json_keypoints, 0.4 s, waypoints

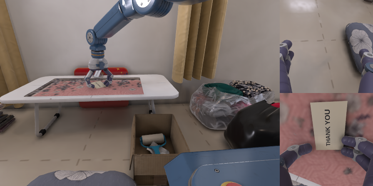R 537 -683 262, 5 -9 -99, -84 -54 0, 53, tips 0 -35 134, 12 35 136, -12 35 136. L 522 237 219, 66 -39 -64, -29 -92 27, 126, tips 0 75 145, 12 -74 147, -12 -74 147. Camera 393 57 504, -8 -93 -36, -100 8 0
{"right": {"points": [530.5, -672.3, 381.1, 567.8, -663.7, 261.7, 506.4, -702.6, 261.8], "thumb": [0.0, -34.8, 134.1], "index": [11.5, 35.0, 136.1], "middle": [-11.5, 34.9, 136.1]}, "left": {"points": [442.6, 284.5, 295.2, 501.3, 170.2, 238.4, 543.1, 304.5, 199.1], "thumb": [0.0, 75.1, 145.4], "index": [11.5, -74.1, 146.5], "middle": [-11.5, -74.1, 146.5]}}

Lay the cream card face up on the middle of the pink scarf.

{"right": {"points": [529.7, -671.8, 384.3, 571.8, -660.1, 264.9, 500.9, -705.1, 265.1], "thumb": [0.0, -39.9, 139.5], "index": [11.5, 41.7, 142.7], "middle": [-11.5, 41.6, 142.8]}, "left": {"points": [442.6, 284.4, 295.0, 501.3, 170.1, 238.2, 543.1, 304.5, 199.0]}}
